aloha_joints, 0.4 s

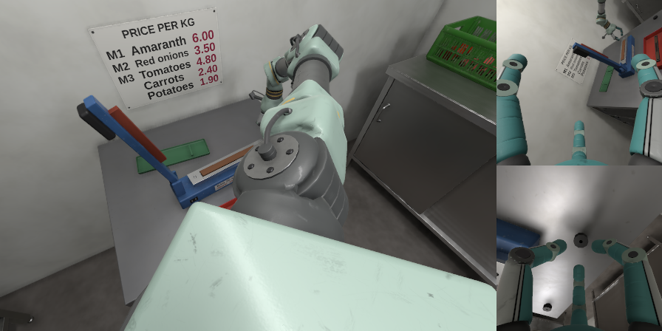R joints 59 90 -114 51 -64 60 -117, 174 -785 68, 1 0 -100, -70 -72 -1, 40, tips 0 -28 147, 24 14 147, -24 14 147. L joints 89 52 -94 106 -16 48 141, 460 44 443, -9 -99 -7, -91 11 -41, 142, tips 0 82 147, 71 -41 147, -71 -41 147. Torso joints 482. Base. Head -73 51. Camera 49 -76 693, 19 -60 -78, -95 -30 0
[1.559, 0.909, -1.638, 1.843, -0.273, 0.845, 2.466, 1.00, 0.000, 0.082, 0.147, 0.071, -0.041, 0.147, -0.071, -0.041, 0.147, 1.037, 1.579, -1.984, 0.884, -1.112, 1.041, -2.045, 0.28, 0.000, -0.028, 0.147, 0.024, 0.014, 0.147, -0.024, 0.014, 0.147, 0.482, 0.000, 0.000, 0.000, -1.267, 0.884]

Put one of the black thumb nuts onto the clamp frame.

[1.559, 0.909, -1.638, 1.844, -0.273, 0.844, 2.466, 1.00, 0.000, 0.082, 0.147, 0.071, -0.041, 0.147, -0.071, -0.041, 0.147, 1.013, 1.552, -2.004, 0.844, -1.058, 1.032, -2.093, 0.28, 0.000, -0.028, 0.147, 0.024, 0.014, 0.147, -0.025, 0.014, 0.147, 0.483, 0.000, 0.000, 0.000, -1.267, 0.884]
